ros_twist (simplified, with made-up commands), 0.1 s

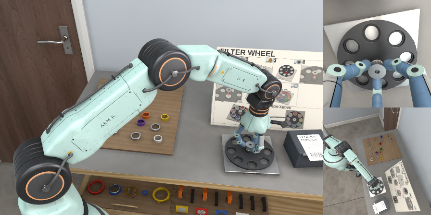R 279 -567 51, 0 0 -100, -75 66 0, 26, tips 0 -21 146, 18 10 146, -18 11 145. Base. Camera -483 -313 829, 78 5 -63, 5 -100 -2

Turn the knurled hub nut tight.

twist: {linear: {x: -0.003, y: -0.002, z: -0.001}, angular: {x: 0.00, y: 0.00, z: -0.06}}
gripper: {position: 0.011}
thumb: {thumb_x: 0.000, thumb_y: 0.000, thumb_z: 0.000}
index: {index_x: 0.000, index_y: 0.000, index_z: 0.000}
middle: {middle_x: 0.000, middle_y: 0.000, middle_z: 0.000}
cmd_vel: {linear: {x: 0.000, y: 0.000}, angular: {z: 0.00}}
